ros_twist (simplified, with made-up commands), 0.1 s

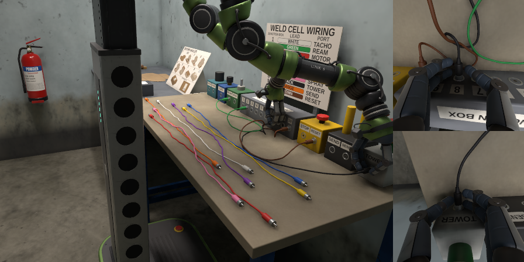R 476 -513 48, 0 0 -100, -5 100 0, 15, tips 0 -17 144, 12 15 146, -12 15 146. L 467 -94 48, -1 -10 -99, 9 99 -10, 22, tips 0 20 145, 12 -19 146, -12 -19 146. Base. Camera -262 -988 436, 38 85 -37, 92 -40 2

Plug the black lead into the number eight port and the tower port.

right_twist: {linear: {x: -0.002, y: -0.001, z: 0.003}, angular: {x: 0.00, y: 0.00, z: 0.00}}
right_gripper: {position: 0.016}
right_thumb: {thumb_x: 0.000, thumb_y: 0.000, thumb_z: 0.000}
right_index: {index_x: 0.000, index_y: 0.000, index_z: 0.000}
right_middle: {middle_x: 0.000, middle_y: 0.000, middle_z: 0.000}
left_twist: {linear: {x: 0.000, y: -0.003, z: 0.004}, angular: {x: 0.00, y: 0.00, z: 0.00}}
left_gripper: {position: 0.023}
left_thumb: {thumb_x: 0.000, thumb_y: 0.000, thumb_z: 0.000}
left_index: {index_x: 0.000, index_y: 0.011, index_z: -0.004}
left_middle: {middle_x: 0.000, middle_y: 0.000, middle_z: 0.000}
cmd_vel: {linear: {x: 0.000, y: 0.000}, angular: {z: 0.00}}
